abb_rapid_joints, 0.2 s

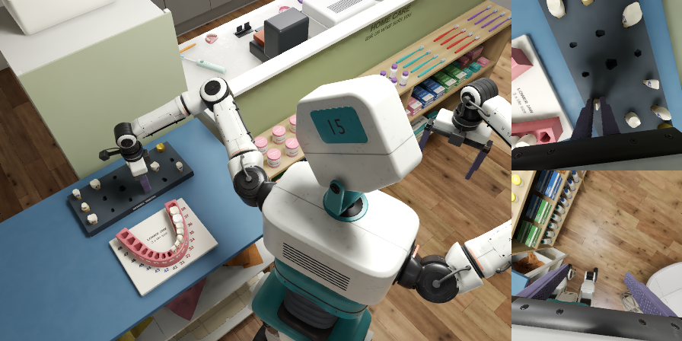R joints 131 35 -103 97 -56 97 -120, 412 -155 293, 0 0 -100, 0 -100 0, 128. L joints 108 48 92 95 79 73 6, 20 681 53, 0 0 -100, 54 84 0, 16. Torso joints 387. Base. Camera -471 -140 1235, 50 35 -79, 54 -84 -4
T_ROB_R: MoveAbsJ [131.1,35.3,-103.1,97.5,-55.8,97.3,-119.5], vmax, fine, tool0;
T_ROB_R: g_MoveTo 128.0;
T_ROB_L: MoveAbsJ [108.3,47.7,91.8,95.4,78.9,73.4,5.8], vmax, fine, tool0;
T_ROB_L: g_MoveTo 15.6;
Set_torso [387.4];
Set_base [0.0,0.0,0.0];

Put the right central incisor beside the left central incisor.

T_ROB_L: MoveAbsJ [108.8,47.2,90.1,95.6,78.4,74.9,5.9], vmax, fine, tool0;
T_ROB_L: g_MoveTo 0.5;
